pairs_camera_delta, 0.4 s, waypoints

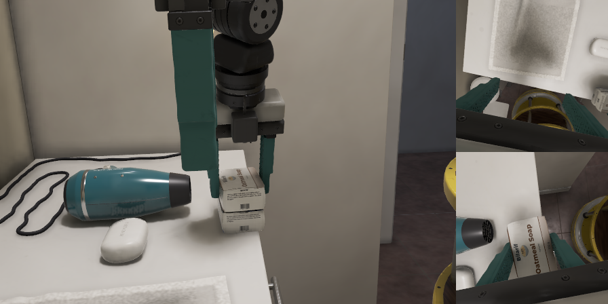R 17 48 716, 0 84 54, 99 -8 11, 61. L -22 -17 400, 4 95 30, -2 -29 96, 110. Camera 314, -4 -95 -29

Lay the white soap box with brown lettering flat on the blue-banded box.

R: rotation rx=+0.3 ry=+0.4 rz=+0.2 grip=+25 | L: position x=+0 y=+0 z=+0 rotation rx=+0.0 ry=+0.0 rz=+0.1
